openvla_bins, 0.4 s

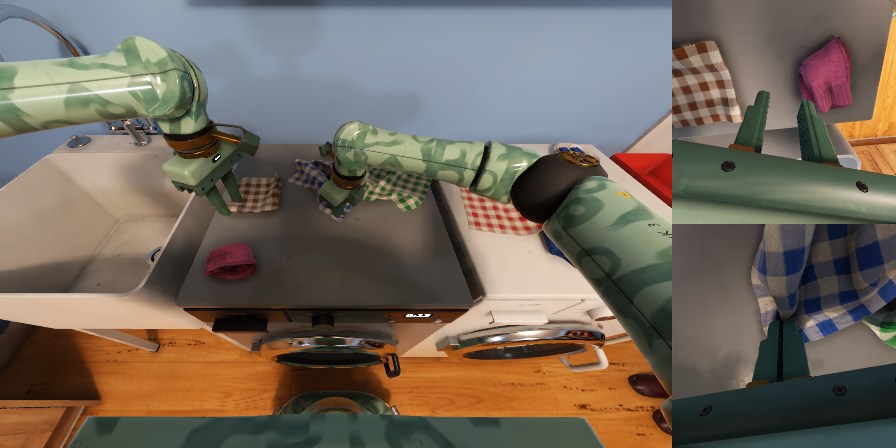R 5 -33 574, -14 52 84, 67 -58 47, 2. L -207 -41 437, 2 63 78, -33 74 -59, 28. Base. Head 0 52. Camera 1297, 0 -62 -78

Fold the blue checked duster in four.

134 144 94 127 124 123 2 128 128 128 128 128 128 65 128 128 128 128 128
